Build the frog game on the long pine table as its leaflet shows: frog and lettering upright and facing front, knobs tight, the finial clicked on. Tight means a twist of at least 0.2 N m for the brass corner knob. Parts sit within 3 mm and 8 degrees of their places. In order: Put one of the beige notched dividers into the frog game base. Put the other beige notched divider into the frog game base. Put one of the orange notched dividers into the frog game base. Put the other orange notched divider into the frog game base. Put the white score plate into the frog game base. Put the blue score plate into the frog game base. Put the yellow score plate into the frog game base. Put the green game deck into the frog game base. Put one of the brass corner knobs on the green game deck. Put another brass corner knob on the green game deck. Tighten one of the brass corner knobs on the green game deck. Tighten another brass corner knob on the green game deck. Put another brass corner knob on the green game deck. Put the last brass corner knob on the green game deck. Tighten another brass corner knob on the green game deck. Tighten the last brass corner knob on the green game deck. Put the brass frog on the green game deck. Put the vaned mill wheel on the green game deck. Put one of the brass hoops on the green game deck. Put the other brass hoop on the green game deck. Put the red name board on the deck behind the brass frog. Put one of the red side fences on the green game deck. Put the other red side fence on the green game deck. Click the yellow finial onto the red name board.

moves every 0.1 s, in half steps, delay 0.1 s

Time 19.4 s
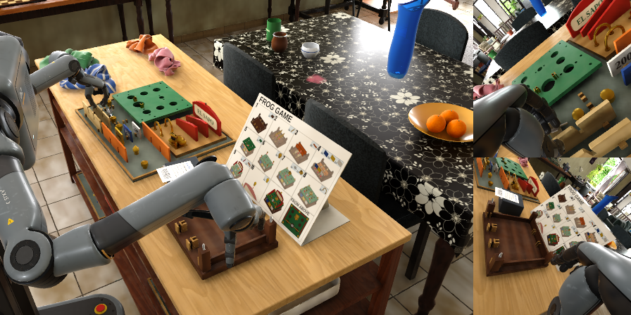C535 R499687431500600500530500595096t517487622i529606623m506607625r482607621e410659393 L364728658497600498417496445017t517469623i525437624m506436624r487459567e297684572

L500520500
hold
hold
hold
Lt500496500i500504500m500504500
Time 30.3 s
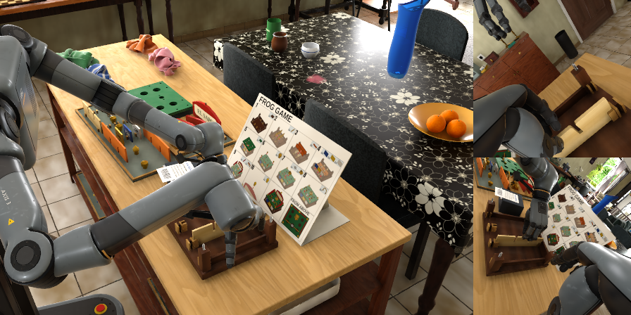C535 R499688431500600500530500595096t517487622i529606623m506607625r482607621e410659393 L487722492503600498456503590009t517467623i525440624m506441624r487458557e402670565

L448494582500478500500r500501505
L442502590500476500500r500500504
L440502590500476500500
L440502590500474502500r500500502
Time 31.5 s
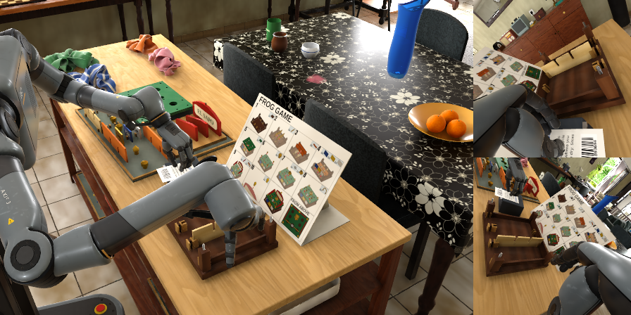C535 R499687431500600500530500595096t517487622i529606623m506607625r482607621e410659393 L449721550505600499414505552016t517469623i525437624m506437624r487460567e344679606

L436502587500476500500
L434504587500476502500
L434504583500474502500
L434502583500474500500
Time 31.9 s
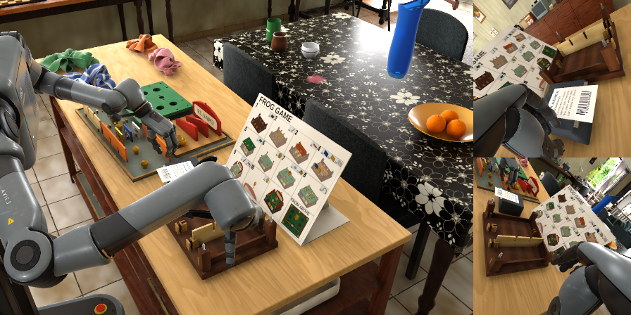C535 R499687431500600500530500595096t517487622i529606623m506607625r482607621e410659393 L435721570505600499406505534016t517469623i525437624m506437624r487460567e323672610

L432502583500476500500
L429502581500476500500
L429502579502474500500
L427504581502474502500
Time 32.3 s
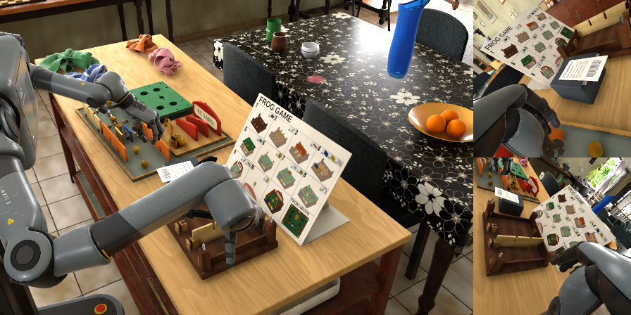C535 R499687431500600500530500595096t517487622i529606623m506607625r482607621e410659393 L420721588506600500401506515016t517469623i525437624m506437624r487460567e304661608

L427504579500474500500
L427504577500474500500
L425502577500476500500
L423502576500476500500
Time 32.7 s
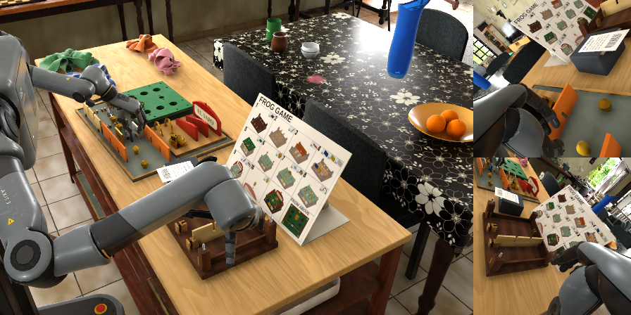C535 R499687431500600500530500595096t517487622i529606623m506607625r482607621e410659393 L404722606506600500400506495016t517469623i525437624m506437624r487460567e289652601

L423504574502474502500
L423504574502474502500
L423502574500474500500
L421502576500474500500e467480460
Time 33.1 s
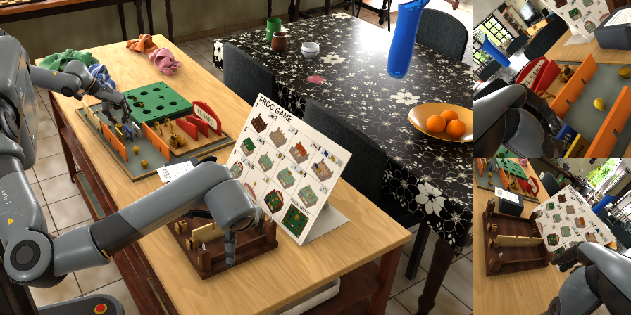C535 R499687431500600500530500595096t517487622i529606623m506607625r482607621e410659393 L387722623506600502403506476016t517469623i525437624m506437624r487460567e279645592

L421502576500476500500e472506450
L423502574500476500500e478530441
L423502572502474500500e486542441
L423502572502474500500e494550444
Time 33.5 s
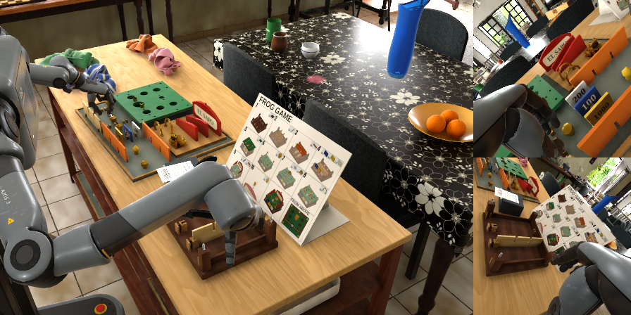C535 R499687431500600500530500595096t517487622i529606623m506607625r482607621e410659393 L370722639506600503409507458016t517469623i525437624m506437624r487460567e274649580

L428502567500478500500e505556452
L447510550500484502500e514554465
L468518528500490502500e514544477
L487514513e509526489
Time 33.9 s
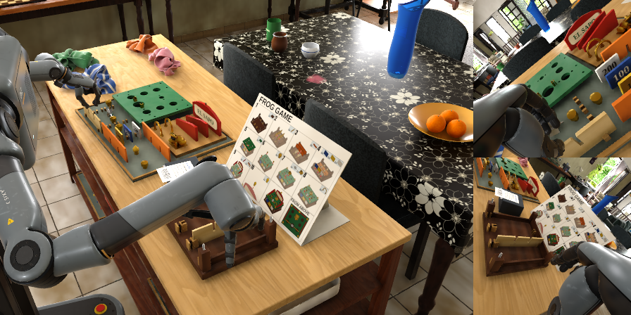C535 R499687431500600500530500595096t517487622i529606623m506607625r482607621e410659393 L356724652506600504416507445016t517469623i525437624m506437624r487460567e276660572

L498504504500498500500e504510496
L502500500e502502500
hold
L500502500
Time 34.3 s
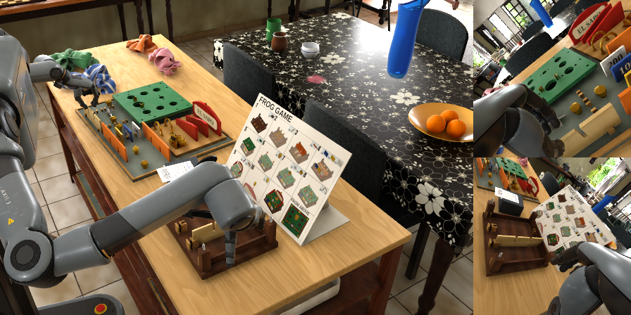C535 R499687431500600500530500595096t517487622i529606623m506607625r482607621e410659393 L356725653506600504417507444016t517469623i525437624m506437624r487460567e276661572

L502516498
L504530498500498500500
L502536498
L502534500
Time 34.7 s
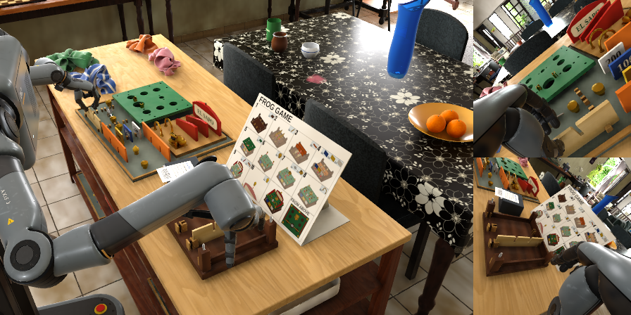C535 R499687431500600500530500595096t517487622i529606623m506607625r482607621e410659393 L356730652506600503418507444016t517469623i525437624m506437624r487460567e278664571

L500522500
hold
hold
hold
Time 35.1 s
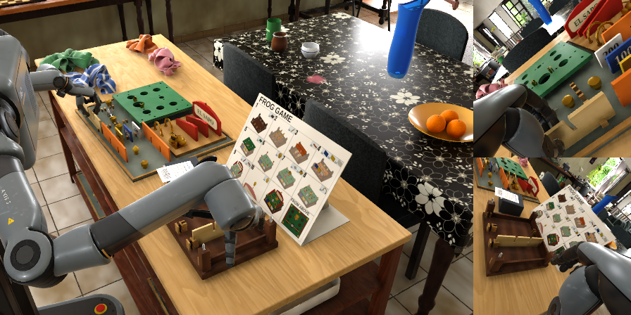C535 R499687431500600500530500595096t517487622i529606623m506607625r482607621e410659393 L356734652506600504418507444016t517469623i525437624m506437624r487460567e278665572

Lt500497500i500504500m500504500
hold
Li500504500
Lt500497500i500505500m500504500
Lm500504500
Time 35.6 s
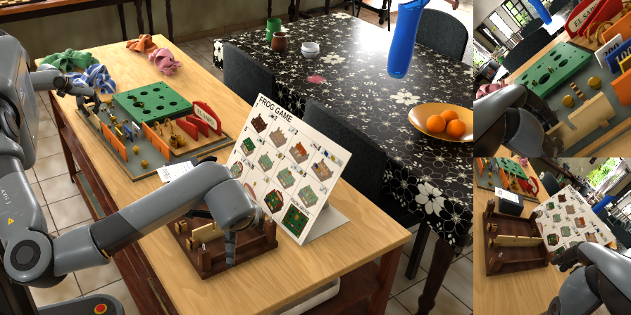C535 R499687431500600500530500595096t517487622i529606623m506607625r482607621e410659393 L356734652506600504418507444009t517466623i525441625m506441624r487460567e278665571

Lt500497500i500505500m500504500
Lt499497500i500505500m500504500
Lt500502500i500505500m500502500
Lt500494498i500503498m500502498r500500499
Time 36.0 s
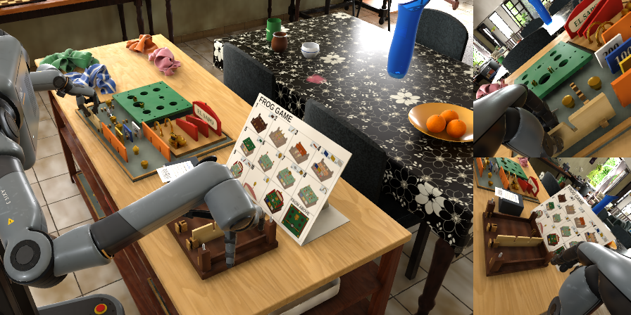C535 R499687431500600500530500595096t517487622i529606623m506607625r482607621e410659393 L356734652506600504418507444004t517465624i524445625m506445625r487460567e278665571

Lt502486495i500505497m500505497r500500497
Lt502479493i499507496m500507496
Lt502482494r500500497
Li499509497r500500497
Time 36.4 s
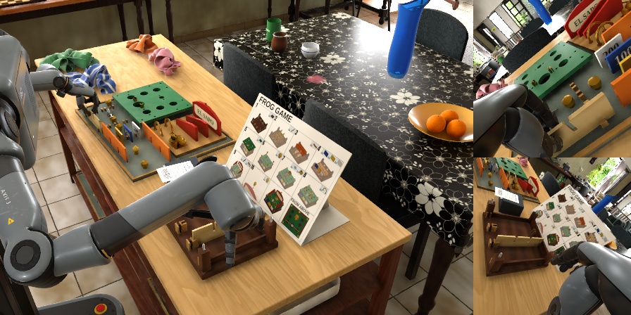C535 R499687431500600500530500595096t517487622i529606623m506607625r482607621e410659393 L356734652506600504418507444001t517463623i524446624m506445624r487460564e278665571

Lm500508496r500500497
Li499510496r500500497
Lr500500497
hold
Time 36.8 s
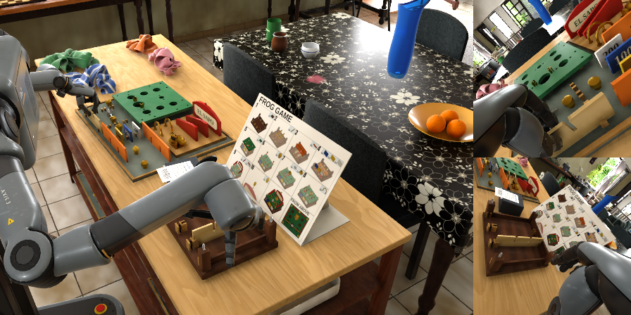C535 R499687431500600500530500595096t517487622i529606623m506607625r482607621e410659393 L356734652506600504418507444001t517463623i524446625m506445624r487459560e278665572

L500490500i499509496r500499497
L500474500
L500454500e494492496
L500434500t503483494r500499499e499506486
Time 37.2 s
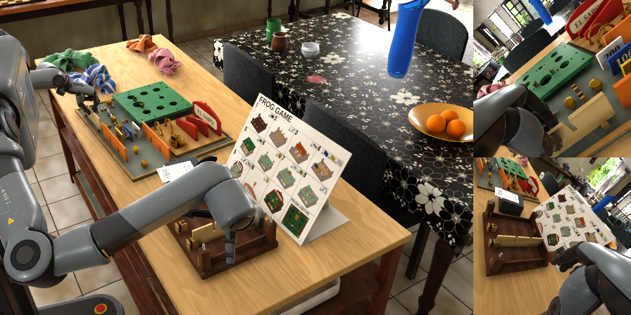C535 R499687431500600500530500595096t517487622i529606623m506607625r482607621e410659393 L356730653506600504418507444001t517463623i524446624m506446624r487459557e277663571

L504416496500502500500e509520479
L511404491500504500500e515528483
R500500500 L529412480500508502500e510514499
L556432462500516502500e503500518
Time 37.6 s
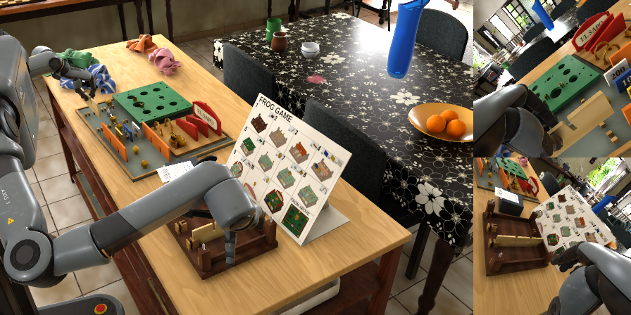C535 R499687431500600500530500595096t517487622i529606623m506607625r482607621e410659393 L358711651506600504417507445001t517463623i524445624m506446624r486458557e279667568

L575456449498524500500
L584476442498526500500
L588488442500526500500
L588496440500526500500
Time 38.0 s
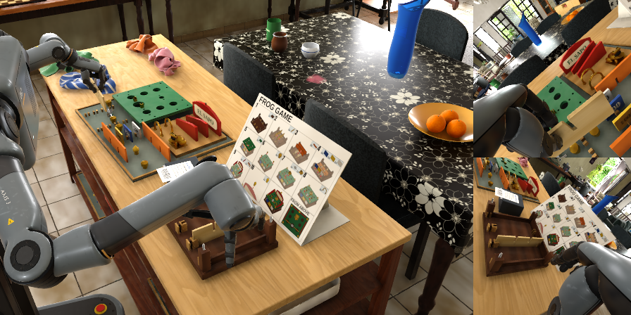C535 R499687431500600500530500595096t517487622i529606623m506607625r482607621e410659393 L375702639506600503408506461001t517463623i524445624m506446624r486458557e281668575

L588498440500526498500
L588500440500528498500
L588500440500528500500
L586500440500526500500
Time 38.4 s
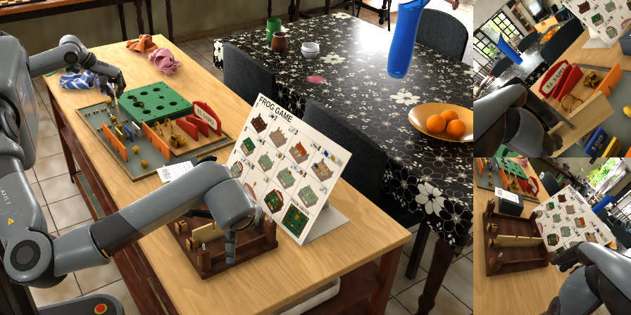C535 R499687431500600500530500595096t517487622i529606623m506607625r482607621e410659393 L394702626506600502402507481001t517463623i524445624m506446624r486458557e289670586

L584500438498526500500
L584500434498526498500
L582500432500526498500
L579500428500528500500
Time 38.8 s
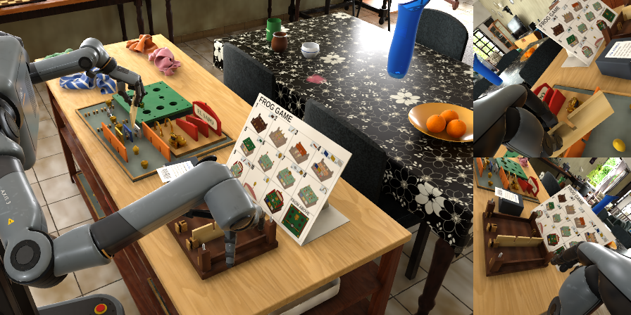C535 R499687431500600500530500595096t517487622i529606623m506607625r482607621e410659393 L413702611506600500400506501001t517463623i524445624m506446624r486458557e301673597

L577500426500528500500e571516537
L575500425500526498500
L571500421498526498500
L567500419498528498500
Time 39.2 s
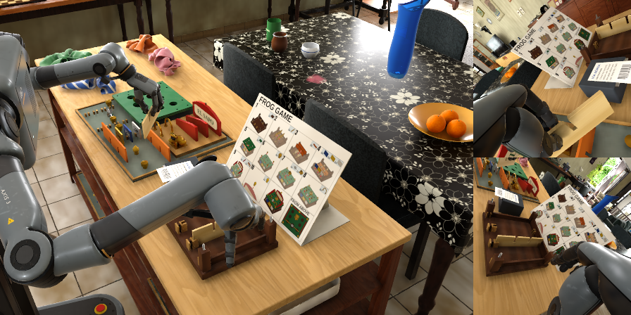C535 R499687431500600500530500595096t517487622i529606623m506607625r482607621e410659393 L429703594506600499403506522001t517463623i524445624m506446624r486458557e318676605

L566498417498528498500
L564498415500528500500i499510496m500507497r500499500
L562500411500526500500
L560500410498526498500e587520488
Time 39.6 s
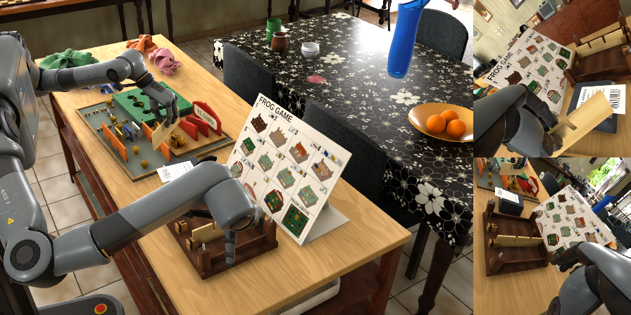C535 R499687431500600500530500595096t517487622i529606623m506607625r482607621e410659393 L443703576505600498409505542001t517463623i524445624m506446624r486457556e338678607

L556500408498528498500
L552498406498528498500
L550498406498526498500
L548500404500526498500
